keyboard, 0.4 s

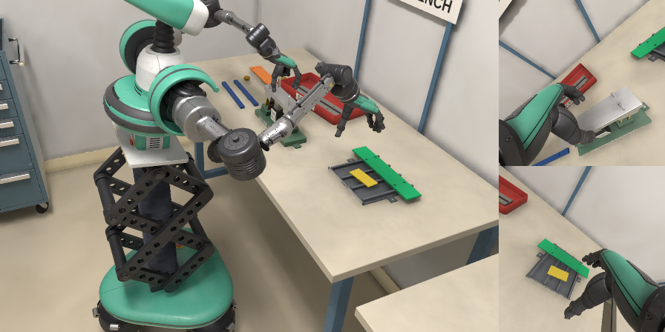R 322 680 1138, 1 100 0, 92 -1 40, 96, tips 15 -12 123, 21 106 124, 4 106 125, -13 107 122, -28 104 102. L 143 724 1494, 1 100 0, -91 1 -41, 66, tips 15 -6 125, 24 -87 126, 6 -87 126, -10 -40 66, -21 -39 59. Base. Camera 1750, 1 58 81, 100 -2 0

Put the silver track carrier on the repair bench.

L> f2
